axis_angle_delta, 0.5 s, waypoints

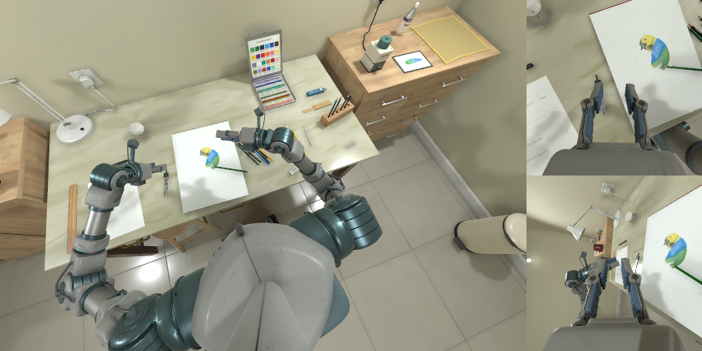R 474 -67 268, 64 73 -25, 7 -38 -92, 22. L 530 210 160, 43 -31 -85, -54 -84 3, 37. Base. Camera 71 -24 859, 32 -16 -93, -45 -89 0

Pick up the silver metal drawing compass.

right position: -4.2 13.6 -6.2; rotation: 0.90 0.28 0.34 23.0
left position: 3.7 2.0 -11.3; rotation: 0.31 0.43 0.84 16.9
base: 0.0 0.0 0.0
